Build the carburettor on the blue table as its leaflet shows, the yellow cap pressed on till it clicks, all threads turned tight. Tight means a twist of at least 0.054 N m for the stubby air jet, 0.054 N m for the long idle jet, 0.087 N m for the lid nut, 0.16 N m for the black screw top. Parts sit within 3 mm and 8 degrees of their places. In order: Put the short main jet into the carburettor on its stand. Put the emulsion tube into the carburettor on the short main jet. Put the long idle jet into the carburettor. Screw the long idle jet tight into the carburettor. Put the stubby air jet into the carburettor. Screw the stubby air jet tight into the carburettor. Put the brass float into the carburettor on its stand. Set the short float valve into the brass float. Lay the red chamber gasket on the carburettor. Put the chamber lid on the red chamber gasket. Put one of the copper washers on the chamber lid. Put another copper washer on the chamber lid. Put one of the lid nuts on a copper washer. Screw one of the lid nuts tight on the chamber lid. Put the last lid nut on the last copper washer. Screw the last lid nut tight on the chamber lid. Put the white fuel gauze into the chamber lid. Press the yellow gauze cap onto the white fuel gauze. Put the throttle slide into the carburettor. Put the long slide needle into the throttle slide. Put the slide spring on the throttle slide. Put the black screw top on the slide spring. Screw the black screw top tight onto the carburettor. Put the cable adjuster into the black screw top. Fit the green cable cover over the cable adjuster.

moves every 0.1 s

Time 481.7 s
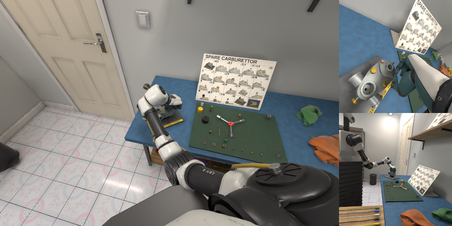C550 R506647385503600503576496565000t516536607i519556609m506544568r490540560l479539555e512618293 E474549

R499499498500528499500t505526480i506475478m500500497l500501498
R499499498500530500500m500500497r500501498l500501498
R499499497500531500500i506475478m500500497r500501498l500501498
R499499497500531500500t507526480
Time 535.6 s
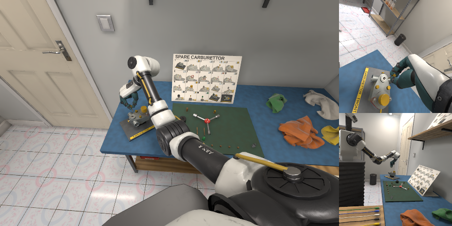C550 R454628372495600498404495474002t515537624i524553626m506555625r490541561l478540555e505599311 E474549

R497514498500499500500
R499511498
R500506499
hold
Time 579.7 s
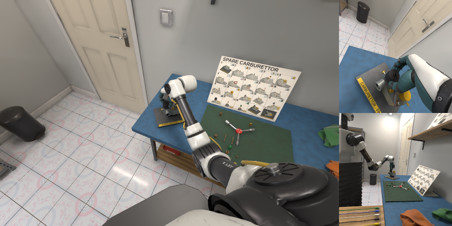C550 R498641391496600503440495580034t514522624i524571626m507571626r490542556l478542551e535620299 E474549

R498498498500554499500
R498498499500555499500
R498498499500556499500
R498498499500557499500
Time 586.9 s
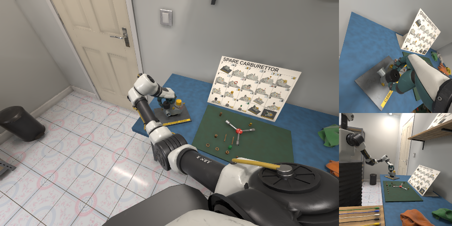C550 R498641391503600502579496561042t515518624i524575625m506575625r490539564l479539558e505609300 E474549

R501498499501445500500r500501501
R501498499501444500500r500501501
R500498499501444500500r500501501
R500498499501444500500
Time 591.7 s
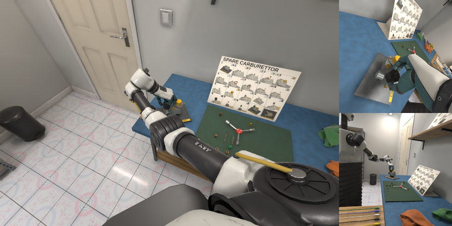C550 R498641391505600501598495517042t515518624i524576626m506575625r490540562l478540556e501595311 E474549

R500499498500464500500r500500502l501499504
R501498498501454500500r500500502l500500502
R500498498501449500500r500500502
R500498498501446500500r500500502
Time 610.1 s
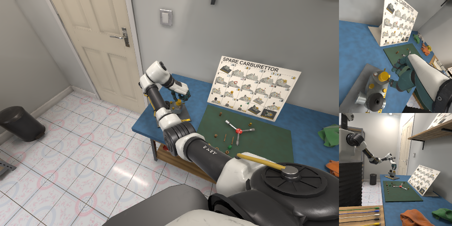C550 R517633391505600501599495512023t515527625i524565625m506566625r490540566l479539559e511602312 E474549

R529498499500501500500i500501500
R535498499
R536499499500501500500
R528498499
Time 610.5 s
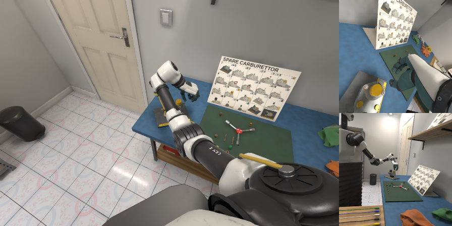C550 R531633391505600500599495511023t515527625i524566625m506566625r490540566l479539559e521606312 E474549

R519498499500501500500
R524498498
R536498498500502499500
R540498498
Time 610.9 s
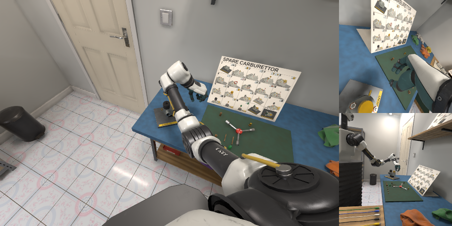C550 R542633391505600500599495509023t515527625i524566625m506566625r490540566l479539559e529608312 E474549

R535498498500502500500
R525498497
R519498497
R526498496500501500500
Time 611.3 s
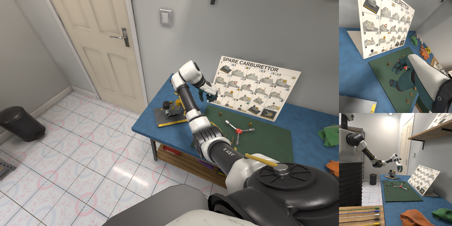C550 R553633391505600500600495508023t515527625i524566625m506566625r490540566l479539559e537609312 E474549

R539498495500502500500
R542498495501502500500
R536498495501502500500
R525498496
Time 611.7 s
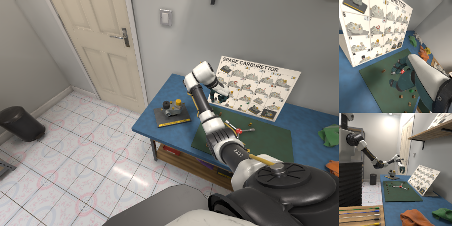C550 R568633389504600501600496505023t515527625i524566625m506566625r490540566l479539559e550610311 E474549

R519497496500501499500
R526498494500502499500
R539498491500503500500
R544498489
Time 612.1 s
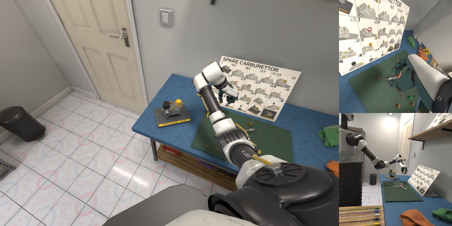C550 R581633387505600500600495502023t515527625i524566625m506566625r490540566l479539559e560609309 E474549

R538498490500502500500
R525498492
R517498494500501500500
R524498491500502500500
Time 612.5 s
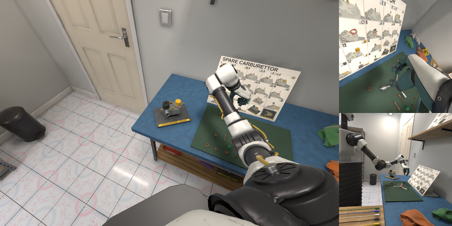C550 R592633385505600500600495501023t515527625i524566625m506566625r490540566l479539559e571607306 E474549

R538498487500503500500
R543498484500503500500
R538497484500503500500
R527498487
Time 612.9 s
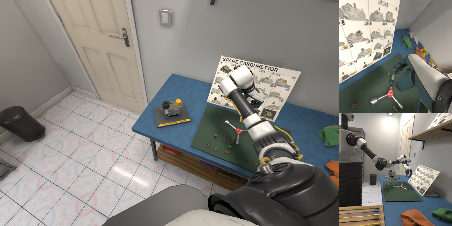C550 R608633379505600500600495496023t515527625i524566625m506566625r490540566l479539559e587601300 E474549

R517499491500501500500
R517508491500501500500
R523520488500502500500
R523535489500502500500
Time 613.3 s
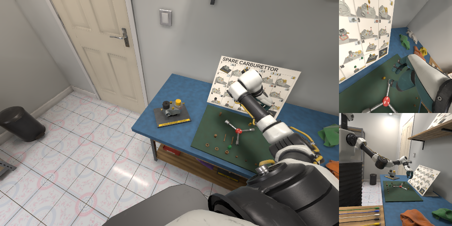C550 R616637376505600500600495494023t515527625i524566625m506566625r490540566l479539559e595596296 E474549

R516546492
R507541495
R501528498
R499516499
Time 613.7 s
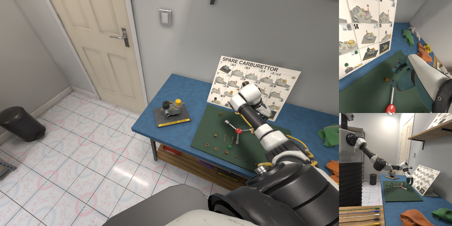C550 R621653374504600500600496493023t515527625i524566625m506566625r490540566l479539559e591602293 E474549

R498513499
R498508499
hold
hold
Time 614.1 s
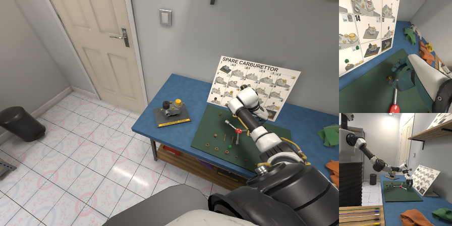C550 R621657374504600500600495493023t515527625i524566625m506566625r490540566l479539559e589604294 E474549

hold
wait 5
R500498500
hold
R499498500
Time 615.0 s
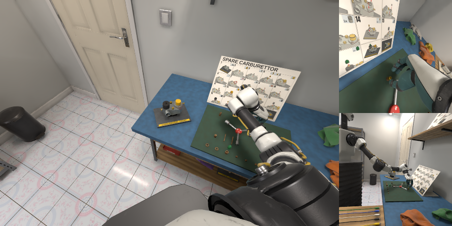C550 R621657374505600500600495493023t515527625i524566625m506566625r490540566l479539559e589604294 E474549

hold
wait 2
R498505498
R498511497
R498514497
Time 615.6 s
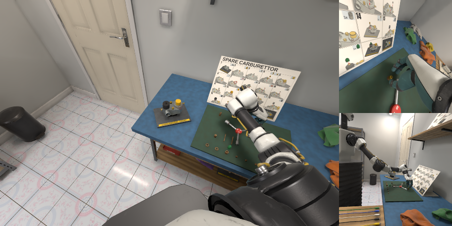C550 R620660374505600500600495493023t515527625i524566625m506566625r490540566l479539559e588605294 E474549

R499512498
R499506499
hold
R499498499
Rt500506500i500495500m500495500
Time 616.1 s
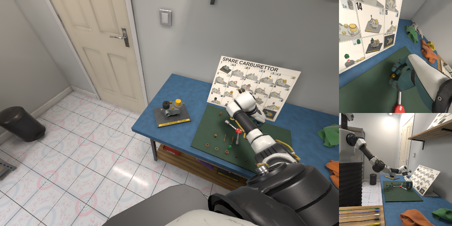C550 R620663373505600500600495493023t515527625i524566625m506566625r490540566l479539559e586607294 E474549

hold
Ri500495500m500495500
Rt500505500i500495500m500495500
Rt500505500i500495500m500495500
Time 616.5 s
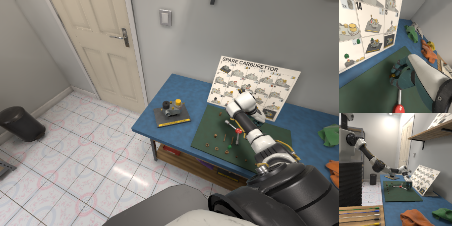C550 R620663373505600500600495493011t515533625i524560625m506560625r490540566l479539559e586607294 E474549

Rt500505500i500495500m500495500
Rt500505500i500495500m500495500
Rt500500499i500499500m500495500
Rt500503499i500498499m500499499
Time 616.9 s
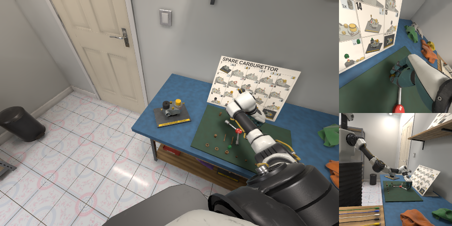C550 R620663373505600500600495493004t515536625i524556626m506554626r490540566l479539559e586607294 E474549

Rt500507498i499497499m500499499r500500498l500501499
Ri499497499m500500499r500500497l500501498
hold
Rt501505498r500500497l500500498
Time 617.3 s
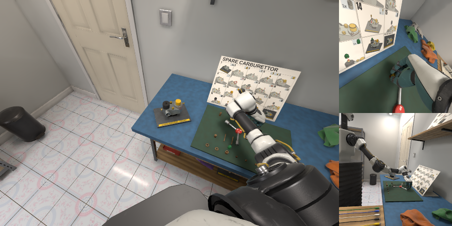C550 R620663373505600500600495493003t514538625i524557626m506555625r490540564l479540557e586607294 E474549

Ri499496499r500501498l500500498
Rm500498499r500501498
hold
R499492499500502500500
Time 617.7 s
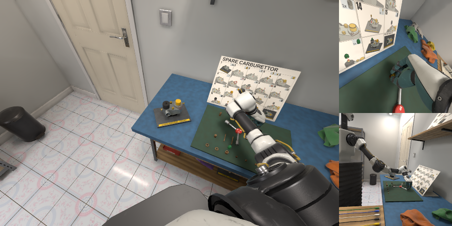C550 R620663373505600500600495493003t514538624i524556626m506555625r490541561l478540556e586607294 E474549

R499481499500504500500
R497464500500505500500
R494448500500504500500
R485440502500499500500
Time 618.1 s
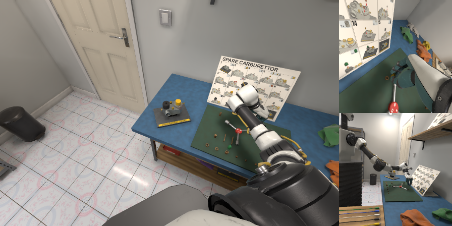C550 R619651373505600500599495488003t514538624i524556626m506554625r490541561l478540556e590602295 E474549

R474440504500492500500
R465451506500483500500
R460466507499476500500
R464482506499476500500t502505499r500500499
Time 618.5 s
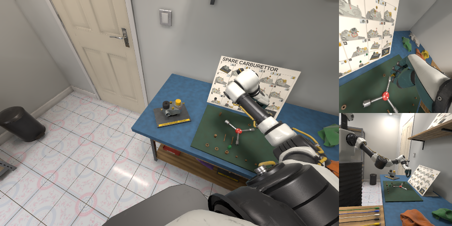C550 R607632376505600501600495508003t514538624i524556626m506554625r490541561l478540556e596596294 E474549

R474492504500483500500
R481497503500487500500
R481499503500486500500
R474499505500480501500
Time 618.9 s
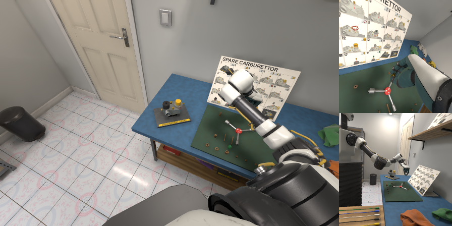C550 R598630378505600502595495531003t515537624i524556626m506554625r490541560l478540555e596598293 E474549

R463498506500473501500
R454498508500467500500
R451499508500464500500
R453499509501465500500
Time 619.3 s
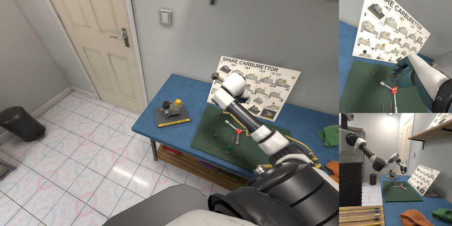C550 R581630381504600503573495568003t515537624i524556626m506554625r490541560l478540555e594602290 E474549

R458498507501468500500
R467498506501475501500
R479498503500484501500
R483499503500488501500
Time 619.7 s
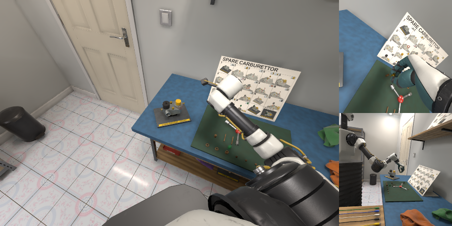C550 R568630383502600504544495589003t515537624i524556626m506554625r490541560l478540555e591605289 E474549

R479499503500485500500
R470498505500477500500
R460498506500470500500
R460498506501469500500
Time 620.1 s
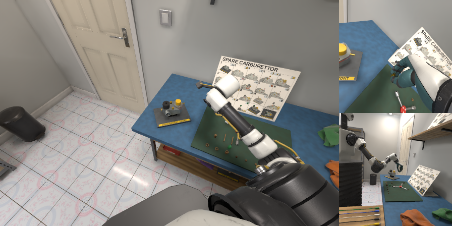C550 R556630385501600504516496599003t515537624i524556626m506554625r490541560l478540555e587608290 E474549

R466499504501474501500
R476498503500482501500
R484498502500487500500
R483498502500486500500
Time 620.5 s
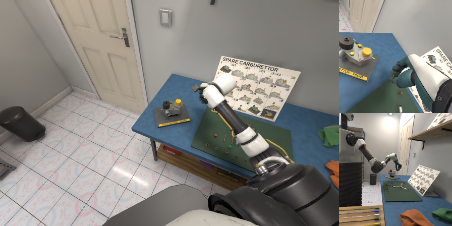C550 R546630387500600505487495599003t515537624i524556626m506554625r490541560l478540555e583610292 E474549

R474499502500480500500
R470498502501477501500
R475498502501481501500
R482498501500485500500
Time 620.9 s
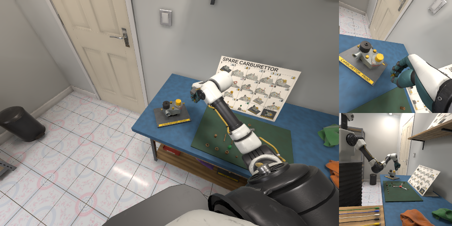C550 R536630388498600505460495591003t515537624i524556626m506554625r490541560l478540555e577612295 E474549

R484498500500487500500
R483499500500486500500
R479498500500483500500
R479498500500483500500
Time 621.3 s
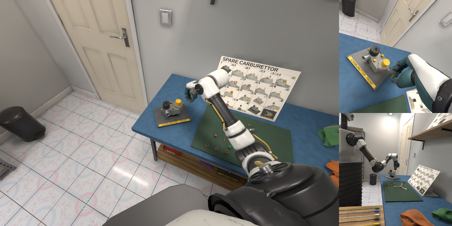C550 R529630388497600504442495581003t515537624i524556626m506554625r490541560l478540555e572613299 E474549

R484498499500487500500
R485498499500487500500
R480498500500483501500
R478498500501483501500
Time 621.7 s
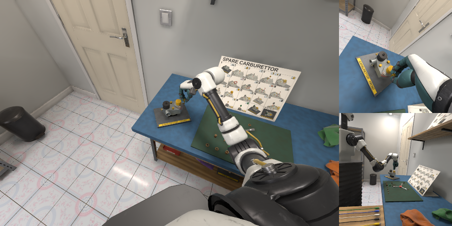C550 R522630389496600503426495567003t515537624i524556626m506554625r490541560l478540555e566612303 E474549

R483498500500487500500
R484498500500488500500
R478498501500483500500
R469499503500475500500
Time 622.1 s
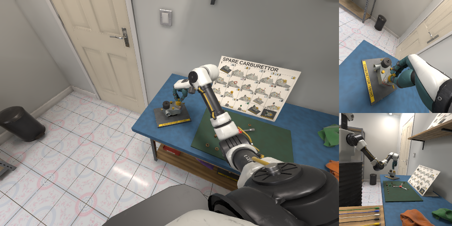C550 R514630389495600502413495550003t515537624i524556626m506554625r490541560l478540555e559612307 E474549

R460498505500469500500
R460497504501471500500
R468497502501477500500
R482500500501486500500
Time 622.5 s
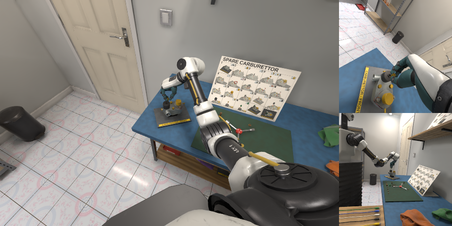C550 R500631391495600501401495513003t515537624i524556626m506554625r490541560l478540555e542606316 E474549

R493503499500494500500
R499505499500498500500i499496498m500499500
hold
hold
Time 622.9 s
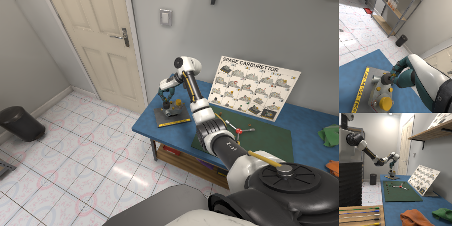C550 R498632391495600500400495507003t515537624i524556626m506554625r490541560l478540555e539604317 E474549

hold
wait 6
R500498498
hold
hold
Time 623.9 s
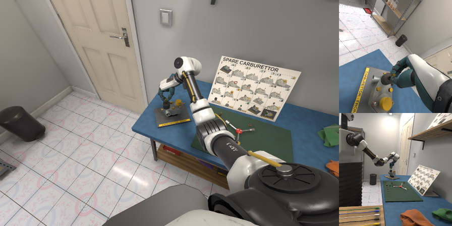C550 R498632391495600500400495507003t515537624i524556625m506554625r490541560l478540555e539605317 E474549

hold
R502501498501500503500
R504503498502500506500
hold
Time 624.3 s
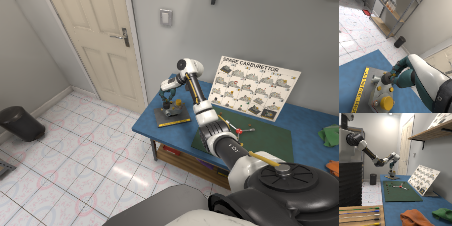C550 R499634391490599502401490507003t515537624i524556625m506554625r490541560l478540555e542606316 E474549

hold
R499498499
hold
hold
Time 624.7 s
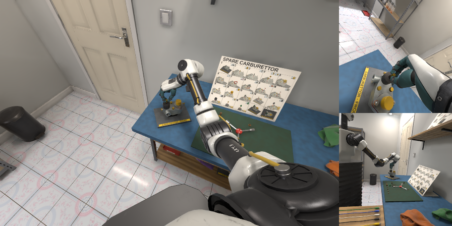C550 R499634391490599502401489507003t515537624i524556625m506554625r490541560l478540555e543606316 E474549

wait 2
R500498499500500501500
R499498499
hold
R499498499501500500500
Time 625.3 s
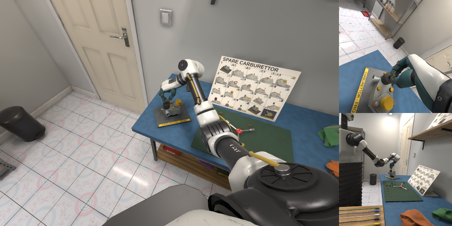C550 R499634391489599502401488507003t515537624i524556625m506554625r490541560l478540555e543606316 E474549

hold
hold
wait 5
R500499499
R500501499
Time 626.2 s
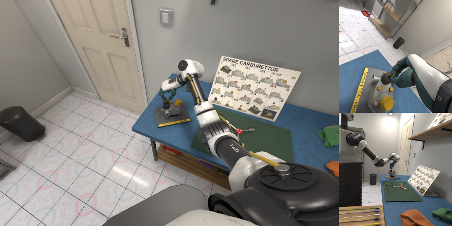C550 R499634391489599502401488507003t515537624i524556625m506554625r490541560l478540555e543606316 E474549

R499502499
R499501498
hold
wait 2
R500499499
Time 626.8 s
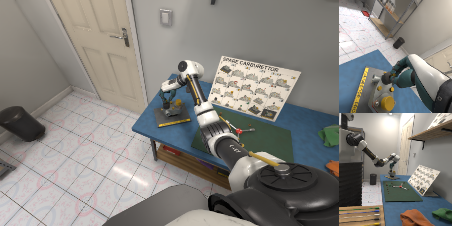C550 R499635391489599502401488507003t515537624i524556625m506554625r490541560l478540555e543606315 E474549

hold
hold
hold
R500499498
R500500498
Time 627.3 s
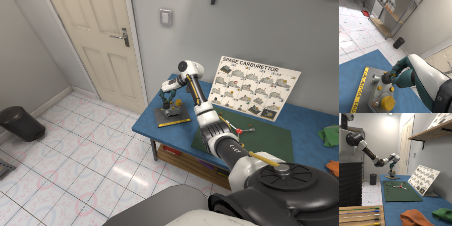C550 R499635391488599502401488507003t515537624i524556625m506554625r490541560l478540555e543606315 E474549

hold
R500500499t501503499i500498499m500499499
Rt500501500i500499500
Rt500499500i500501500m500501500
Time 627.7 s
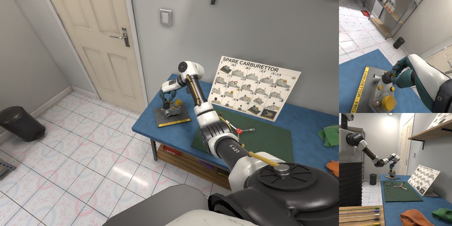C550 R499636391488599502401488507003t515537624i524557625m506554625r490541560l478540555e543606315 E474549

Rt500497500i500503500m500504500
Rt500495500i500505500m500506501
Rm500505500
R499498498i500502500m500504500r500500502l500500501
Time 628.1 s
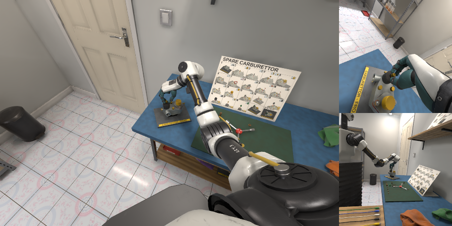C550 R499636391489599502401488507012t515533625i524561626m506560626r490541560l478540555e543606315 E474549

Rl500500502
Rm500501500r500500503
Rl500500502
Rr500500502
Rr500500502l501500502
hold
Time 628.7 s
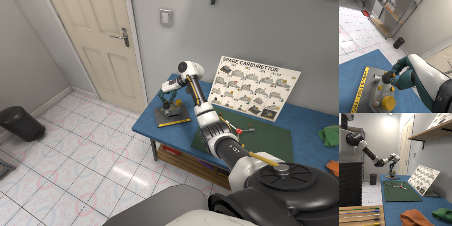C550 R499636391489599502401488507014t515532625i524562626m506561625r490541565l478540559e543606315 E474549

hold
R500491499r500499501
R500485499
R501482498
